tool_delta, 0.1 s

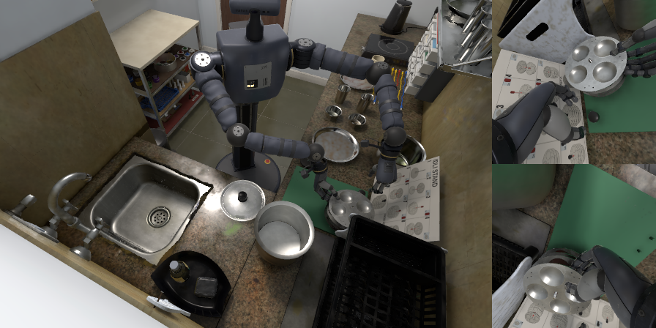R 380 912 482, 71 30 -63, -28 95 14, 19, tips 16 30 124, 22 64 126, 4 65 125, -12 65 121, -28 62 109. L 541 877 542, 4 98 17, 7 -17 98, 52, tips 15 -13 125, 24 -80 125, 6 -80 126, -10 -40 66, -22 -39 59. Base. Camera 1028, 1 81 59, 100 -1 0

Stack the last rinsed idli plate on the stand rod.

R502506482503500502501t500500501i499500500m500503500r499499500l500504500 L502502515504502484501t501500499i500500500m500499499r500500500l500500499 B500500500
